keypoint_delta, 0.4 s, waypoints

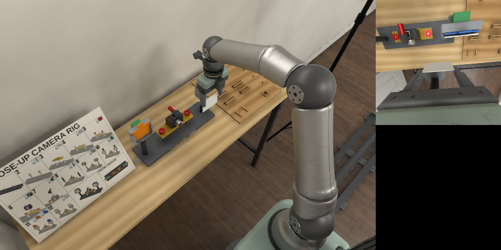R 95 818 707, 3 100 -3, 74 0 67, 78. Base. Camera 1060, 1 82 58, 100 -1 0

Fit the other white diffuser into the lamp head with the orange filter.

R394438420502499508490499499
